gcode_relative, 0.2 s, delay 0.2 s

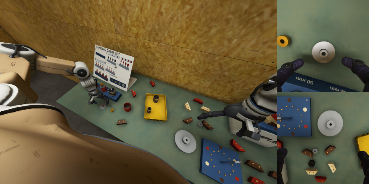R 356 -200 262, 0 0 -100, 0 100 0, 126, tips 0 -74 146, 0 74 147. L 278 462 48, 1 0 -100, -40 92 -1, 69, tips 0 43 144, 0 -43 144. Base. Head 28 51. Camera 83 38 653, 55 29 -78, 47 -88 0

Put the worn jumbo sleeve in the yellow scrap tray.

T1 G91 G1 X-0.4 Y0.1 Z0.1
T2 G91 G1 X13.0 Y-1.4 Z33.7
